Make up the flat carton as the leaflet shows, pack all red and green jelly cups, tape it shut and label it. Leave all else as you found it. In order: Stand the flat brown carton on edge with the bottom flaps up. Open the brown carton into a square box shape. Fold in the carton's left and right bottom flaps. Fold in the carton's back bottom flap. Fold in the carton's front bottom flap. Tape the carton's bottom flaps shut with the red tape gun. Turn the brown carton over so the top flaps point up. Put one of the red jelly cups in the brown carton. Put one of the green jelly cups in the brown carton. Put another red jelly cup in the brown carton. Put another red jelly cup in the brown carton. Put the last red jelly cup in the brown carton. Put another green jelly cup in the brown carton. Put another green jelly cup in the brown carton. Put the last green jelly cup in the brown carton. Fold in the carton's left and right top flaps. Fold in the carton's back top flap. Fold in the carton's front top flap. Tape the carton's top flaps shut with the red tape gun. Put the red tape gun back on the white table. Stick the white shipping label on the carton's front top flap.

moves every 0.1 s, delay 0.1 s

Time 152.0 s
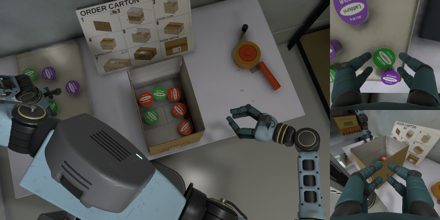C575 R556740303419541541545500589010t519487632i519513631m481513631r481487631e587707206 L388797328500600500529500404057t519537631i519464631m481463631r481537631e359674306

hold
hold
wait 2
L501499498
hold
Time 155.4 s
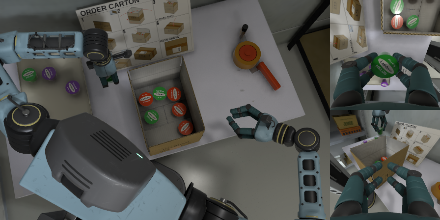C575 R557740303419541541545500589010t519487632i519513631m481513631r481487631e587707206 L461747341499600500528500404030t518523630i519477630m481475631r481525631e385694338

L557473455
L553476449500501499500e570509524
L548480443e571498520
L546486439e573492515
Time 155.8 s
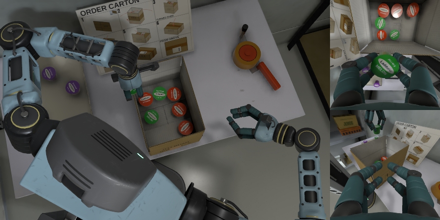C575 R557740303419541541545500589010t519487632i519513631m481513631r481487631e587707206 L480739324499600500528501404030t519523630i519477630m481475631r481525631e409697347

L550491447e577486508
L556497459e575486501
L558513473e565495494
L553532483e551506489
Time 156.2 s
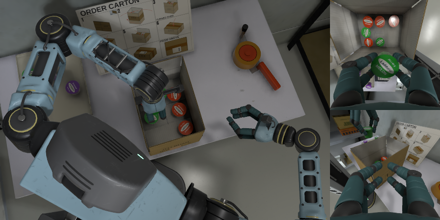C575 R557740303418541541545500589010t519487632i519513631m481513631r481487631e587707206 L501739308498600501527501404030t519524630i519477630m481475631r481525631e435693348

L535553492e528521488
L516567497e508531489
L503576500500501498500e496539489
L498579501e493539488
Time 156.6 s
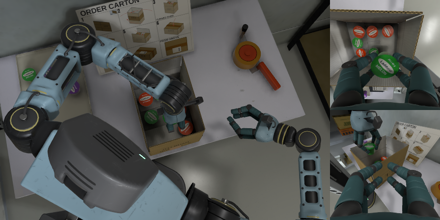C575 R557740303419541541545500589010t519487632i519513631m481513631r481487631e587707206 L508758307498600500528501404030t519524630i519477630m481475631r481525631e442702344

L497580500e494536487
L497579500e496532485
L497579500e498530484
L497575501e500529482
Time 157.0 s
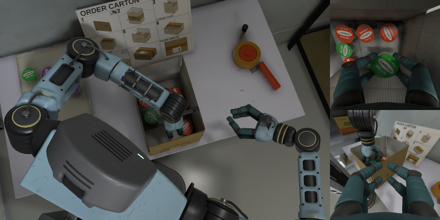C575 R557740303418541541545500589010t519487632i519513631m481513631r481487631e587707206 L508785307499600500527501404030t519524630i519477630m481475631r481525631e441713339

L496561501e501523485
L496543501
L497526501
L498514501
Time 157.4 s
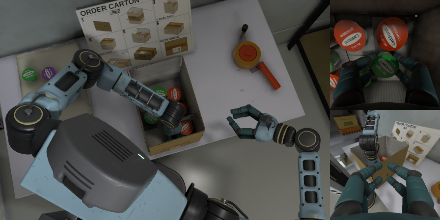C575 R557740303418541541545500589010t519487632i519513631m481513631r481487631e587707206 L508802307499600500527500404030t519524630i519477630m481475631r481525631e442720335

L498506500
hold
hold
Lt500498500i500503499m500505499r500495499
